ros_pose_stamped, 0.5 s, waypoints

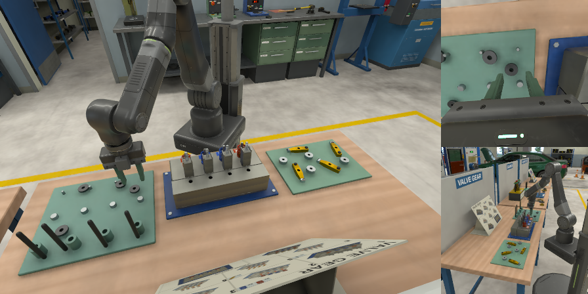R 511 -17 57, 0 1 -100, -65 76 1, 43. Base. Camera 819 437 561, -70 -34 -63, -43 90 -1
pose: {position: {x: 0.5108, y: -0.0167, z: 0.0572}, orientation: {x: 0.345, y: -0.939, z: -0.003, w: 0.001}}
gripper: {position: 0.0435}
base: {forward: 0.0000, left: 0.0000, turn_left: 0.000}

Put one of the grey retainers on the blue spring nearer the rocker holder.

pose: {position: {x: 0.5157, y: -0.0229, z: 0.0406}, orientation: {x: 0.345, y: -0.939, z: 0.000, w: -0.001}}
base: {forward: 0.0001, left: 0.0000, turn_left: 0.000}
